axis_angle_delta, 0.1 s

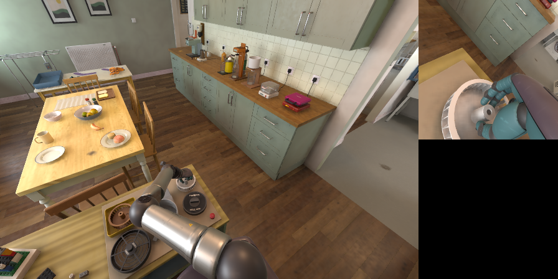R 675 -81 833, -1 0 -100, 29 -96 0, 25, tips 15 25 124, 24 65 125, 7 65 125, -10 40 66, -22 39 59. Base. Camera 17 113 1765, 66 -38 -65, -49 -87 0

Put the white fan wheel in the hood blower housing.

position: 0.0 0.0 0.0; gripper: 1.7; thumb: 0.0 0.4 0.0; index: 0.0 -0.5 0.0; middle: 0.0 -0.5 0.0; ring: 0.0 0.0 -0.1; little: 0.0 0.0 0.0
base: 0.0 0.0 0.0
